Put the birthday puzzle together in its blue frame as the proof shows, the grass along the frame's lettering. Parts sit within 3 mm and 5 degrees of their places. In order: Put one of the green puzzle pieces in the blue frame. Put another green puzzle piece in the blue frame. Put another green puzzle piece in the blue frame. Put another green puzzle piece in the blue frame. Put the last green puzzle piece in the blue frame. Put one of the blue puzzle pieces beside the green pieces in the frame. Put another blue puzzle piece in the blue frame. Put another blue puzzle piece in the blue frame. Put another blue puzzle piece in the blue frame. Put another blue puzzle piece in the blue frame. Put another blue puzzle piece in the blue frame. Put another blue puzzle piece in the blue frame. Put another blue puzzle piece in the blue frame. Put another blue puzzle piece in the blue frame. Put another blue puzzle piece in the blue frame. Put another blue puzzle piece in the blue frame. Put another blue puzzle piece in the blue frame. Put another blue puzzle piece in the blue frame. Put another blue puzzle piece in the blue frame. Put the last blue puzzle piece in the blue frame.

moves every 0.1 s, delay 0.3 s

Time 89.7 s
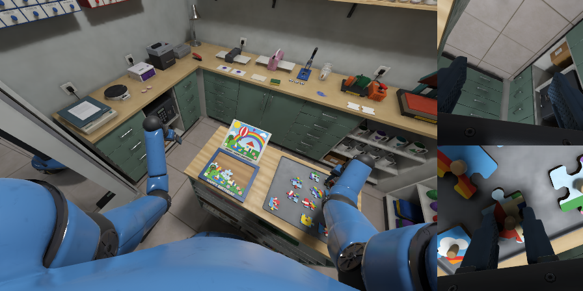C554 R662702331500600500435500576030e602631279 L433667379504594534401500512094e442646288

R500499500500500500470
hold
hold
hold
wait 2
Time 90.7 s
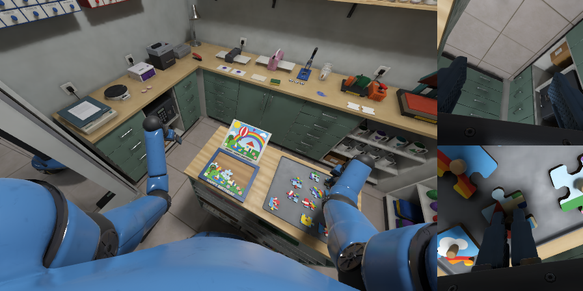C554 R662702331500600500435500576010e602631279 L433667379504594534401500512094e442646288

R479479501500493500500
R462482501500488500500
R449489501500483501500
R441495502499480501500
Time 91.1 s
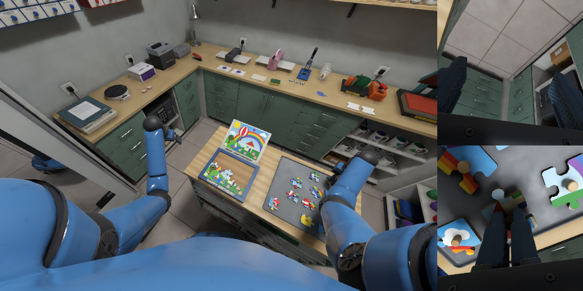C554 R659694331501600500432500573010e600633278 L433667379504594534401500512094e442646288

R437499502499479501500
R437501502500479501500
R437501502500479501500
R437501502500479500500
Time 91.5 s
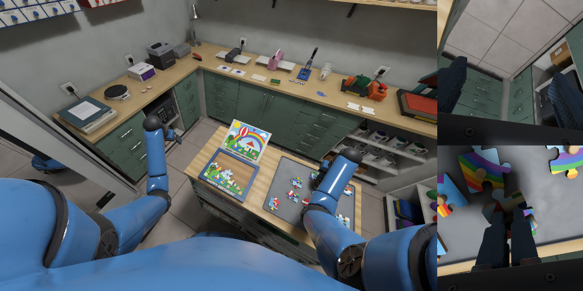C554 R637690332501600500415501553010e587642273 L433667379504594534401500512094e442646288

R437501503500479500500
R437501502499479501500
R438500502500479501500
R437500503500479501500
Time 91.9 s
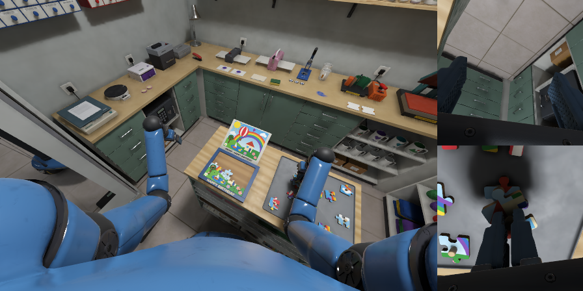C554 R609690333501600500403501524010e572649266 L433667379504594534401500512094e442646288

R437501503500479501500
R437501502500479501500
R438500502500479501500
R438500503500479501500
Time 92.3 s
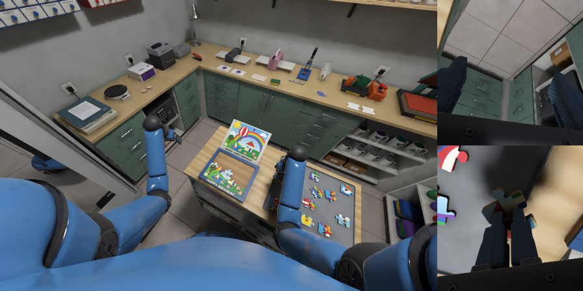C554 R582690334501600500400501492010e562652260 L433667379504594534401500512094e442646288

R437500503500479501500
R437500503500479501500
R440502503500480501500
R445504502500481501500
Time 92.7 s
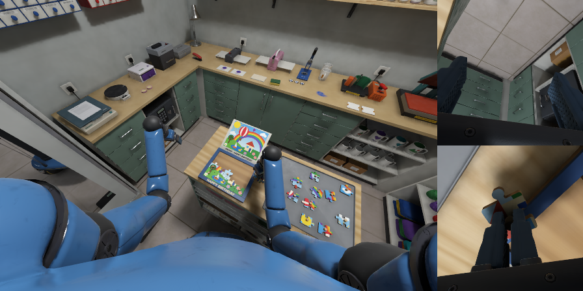C554 R554690335501600500408501461010e556653258 L433667379504594534401500512094e442646288

R457506502500486500500
R474509502500492500500
R488511501500496501500
R497510500
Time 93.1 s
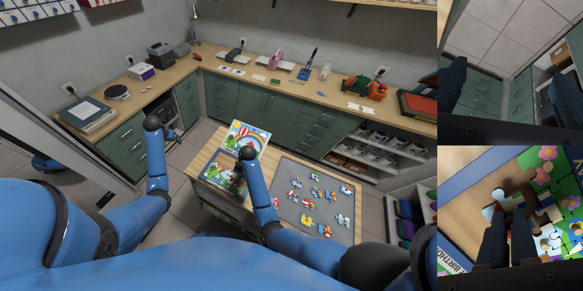C554 R530691336500600500423501436010e550652261 L433667379504594534401500512094e442646288

R500506500
hold
hold
hold
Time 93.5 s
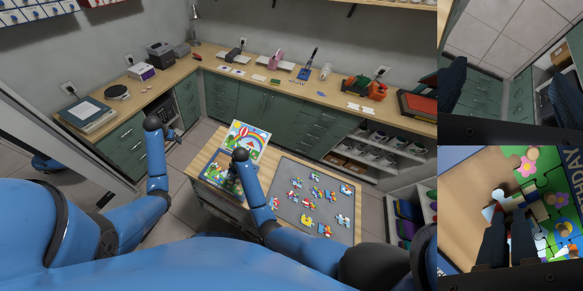C554 R525695336500600500426500432010e548652261 L433667379504594534401500512094e442646288

R500501500
R500503500
R500505500
R500505500
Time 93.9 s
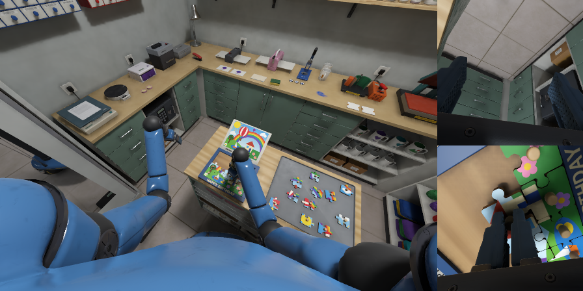C554 R525696337500600500426500432010e549652261 L433667379504594534401500512094e442646288

R500505499
R500506499
hold
hold
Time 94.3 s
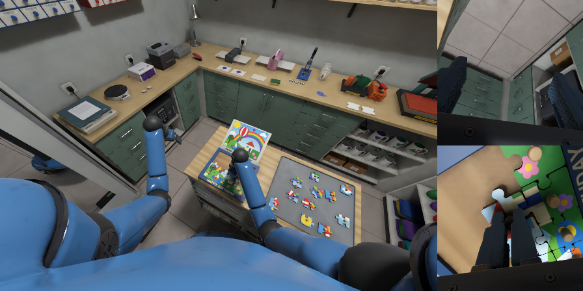C554 R525698337500600500426500432010e549652261 L433667379504594534401500512094e442646288

R500501500500500500520
hold
hold
hold
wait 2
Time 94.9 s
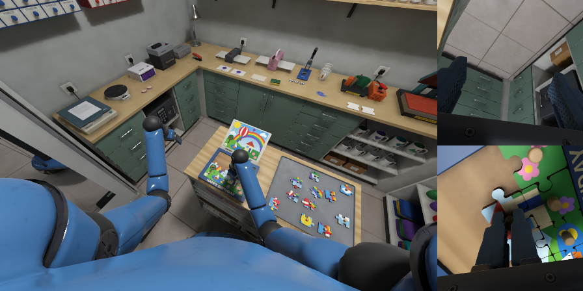C554 R525699337500600500426500432010e549652261 L433667379504594534401500512094e442646288

R500498500
R500496500
R501493500
R505489500500502500500
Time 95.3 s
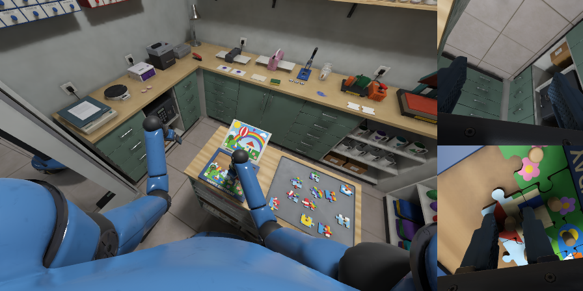C554 R525699336500600500426500432030e549652261 L433667379504594534401500512094e442646288

R512487500500507500500
R528489501500516500500
R544492501500525500500
R554496502500530500500
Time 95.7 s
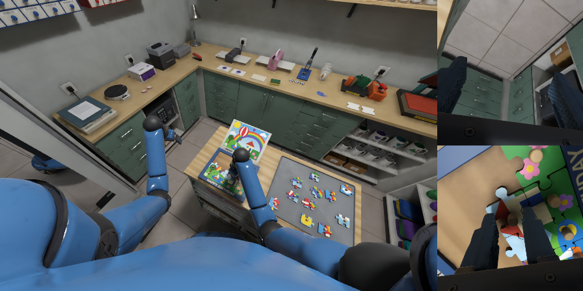C554 R526696337500600500425500434030e549652261 L433667379504594534401500512094e442646288

R558499502500533500500
R560500502499534500500
R560500502499534499500
R560500503500534499500
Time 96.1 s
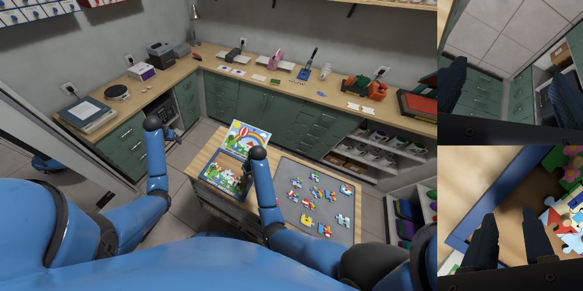C554 R546693337500600500405500468030e553652260 L433667379504594534401500512094e442646288

R560499503500534499500
R560499503500534499500
R560500502500534499500
R560500502500534499500
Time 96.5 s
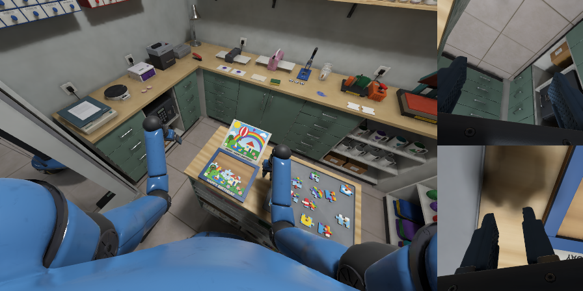C554 R573693338499600500402499520030e559652261 L433667379504594534401500512094e442646288

R560500503500534499500
R561499503500534499500
R561499503500534499500
R560501503500534499500
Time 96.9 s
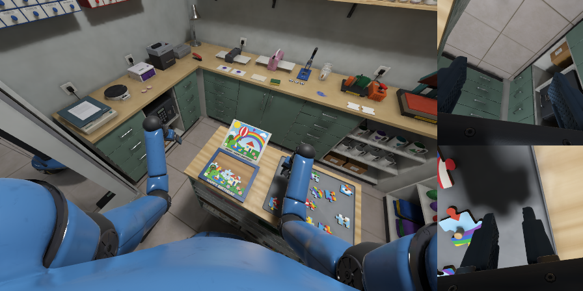C554 R599693339499600500425500566030e567650267 L433667379504594534401500512094e442646288

R559503503500534499500
R555505502500531499500
R548506502501527499500
R532506502501519499500
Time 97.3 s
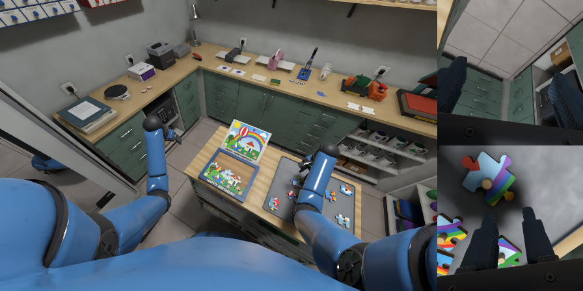C554 R626693340499600499468500595030e579644274 L433667379504594534401500512094e442646288

R516504501500510499500
R506502501
hold
hold
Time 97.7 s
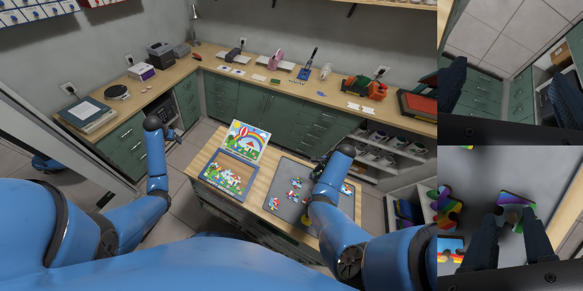C554 R643696341500600500503500600030e591637280 L433667379504594534401500512094e442646288

hold
R500506500
R500511500
R500512500
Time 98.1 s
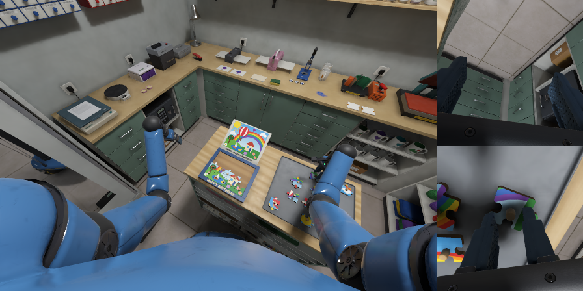C554 R644696341500600500504500600030e592636281 L433667379504594534401500512094e442646288

R500510500
hold
R500501500
hold
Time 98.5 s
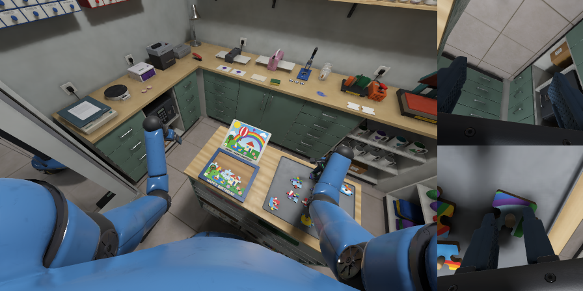C554 R644701341500600500504500600030e592636281 L433667379504594534401500512094e442646288

hold
R500500500500500500470
hold
hold
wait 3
